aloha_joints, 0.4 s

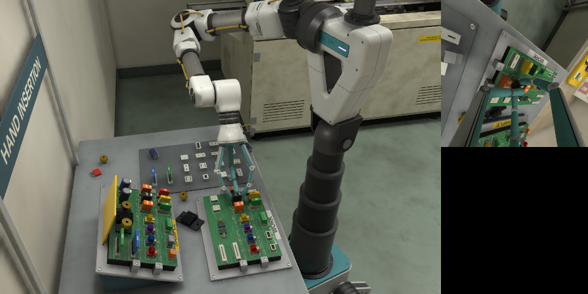R joints 69 54 -94 131 -118 50 -171, 338 0 57, 16 52 -84, 28 79 54, 27, tips 0 19 187, 17 10 200, -18 11 201. Torso joints 429. Base. Camera 758 748 892, -35 -71 -61, -89 45 -1
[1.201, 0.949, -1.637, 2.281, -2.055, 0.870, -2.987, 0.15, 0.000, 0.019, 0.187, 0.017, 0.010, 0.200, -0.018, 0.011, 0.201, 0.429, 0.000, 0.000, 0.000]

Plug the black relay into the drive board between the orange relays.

[1.194, 0.946, -1.640, 2.273, -2.063, 0.864, -2.990, 0.07, 0.000, 0.020, 0.187, 0.006, 0.009, 0.198, -0.007, 0.009, 0.198, 0.429, 0.000, 0.000, 0.000]
